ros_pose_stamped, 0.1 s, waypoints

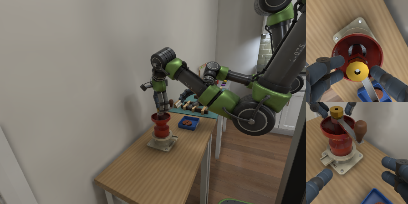R 426 -76 177, 70 42 -57, 59 -80 13, 70, tips 0 -44 145, 12 43 146, -12 43 147. L 527 48 191, 0 0 -100, 64 -77 0, 37, tips 0 28 146, 12 -26 147, -12 -26 147. Camera 314 666 462, 35 -87 -34, -94 -34 -8
right_pose: {position: {x: 0.4261, y: -0.0758, z: 0.1775}, orientation: {x: -0.833, y: -0.305, z: -0.454, w: 0.087}}
right_gripper: {position: 0.0698}
right_thumb: {thumb_x: 0.0000, thumb_y: -0.0439, thumb_z: 0.1453}
right_index: {index_x: 0.0115, index_y: 0.0429, index_z: 0.1464}
right_middle: {middle_x: -0.0115, middle_y: 0.0429, middle_z: 0.1468}
left_pose: {position: {x: 0.5272, y: 0.0485, z: 0.1911}, orientation: {x: 0.940, y: 0.342, z: -0.002, w: 0.002}}
left_gripper: {position: 0.0367}
left_thumb: {thumb_x: 0.0000, thumb_y: 0.0276, thumb_z: 0.1458}
left_index: {index_x: 0.0115, index_y: -0.0260, index_z: 0.1466}
left_middle: {middle_x: -0.0115, middle_y: -0.0265, middle_z: 0.1468}

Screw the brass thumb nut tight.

right_pose: {position: {x: 0.4270, y: -0.0765, z: 0.1771}, orientation: {x: -0.831, y: -0.309, z: -0.454, w: 0.089}}
right_gripper: {position: 0.0694}
right_thumb: {thumb_x: 0.0000, thumb_y: -0.0437, thumb_z: 0.1460}
right_index: {index_x: 0.0115, index_y: 0.0424, index_z: 0.1468}
right_middle: {middle_x: -0.0115, middle_y: 0.0426, middle_z: 0.1472}
left_pose: {position: {x: 0.5280, y: 0.0480, z: 0.1915}, orientation: {x: 0.937, y: 0.351, z: 0.000, w: 0.002}}
left_gripper: {position: 0.0352}
left_thumb: {thumb_x: 0.0000, thumb_y: 0.0250, thumb_z: 0.1458}
left_index: {index_x: 0.0115, index_y: -0.0241, index_z: 0.1466}
left_middle: {middle_x: -0.0115, middle_y: -0.0239, middle_z: 0.1469}
